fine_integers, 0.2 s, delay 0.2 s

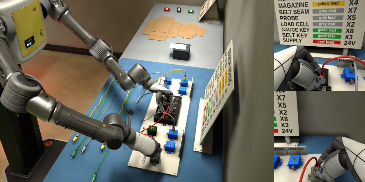R 786 -303 68, 20 48 -86, 94 -35 2, 0, tips 17 40 135, 17 62 136, 7 49 68, -11 47 60. L 790 -40 67, 27 -48 -83, -91 -42 -6, 0, tips 17 -40 134, 18 -63 136, 7 -48 68, -11 -47 61. Base. Camera 908 -1108 926, -20 80 -57, 97 24 1
78555,-30261,6808,-22755,-15872,-6504,0,1674,3980,13453,1706,6202,13594,720,4868,6835,-1083,4652,6031,79044,-4005,6706,23289,-15179,7416,0,1686,-4036,13424,1829,-6255,13607,739,-4825,6827,-1098,-4680,6071,0,0,0

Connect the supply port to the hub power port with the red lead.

78535,-30225,5788,-22768,-15868,-6359,0,2052,6871,12195,2296,3245,12209,713,4877,6880,-1081,4655,6022,79260,-3996,5833,23339,-15150,7291,0,2085,-6831,12225,2225,-3251,12197,735,-4825,6816,-1098,-4680,5971,-4,-7,-5
